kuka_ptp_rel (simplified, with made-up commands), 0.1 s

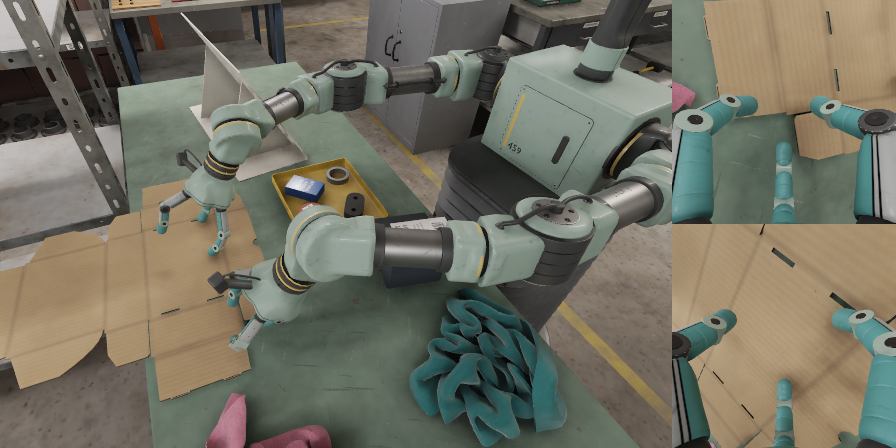R joints 91 17 -88 41 -128 78 10, 785 -219 893, 51 -4 -86, -86 7 -51, 100, tips 0 -58 146, 50 29 147, -50 30 146. L joints 95 7 -97 39 -99 68 -60, 760 35 907, 44 -30 -85, 19 -89 41, 58, tips 0 37 147, 32 -18 147, -32 -19 147. Torso joints 251. Base. Camera 809 388 1460, -36 -61 -71, -87 49 3

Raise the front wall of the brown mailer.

R: GRIP(116.7)
R: SET_middle({middle_x -0.2, middle_y 0.0, middle_z 1.1})
L: PTP_REL {A1 0.43, A2 -1.51, A3 -1.91, A4 -0.58, A5 -1.61, A6 0.65, A7 0.68}
L: GRIP(58.2)
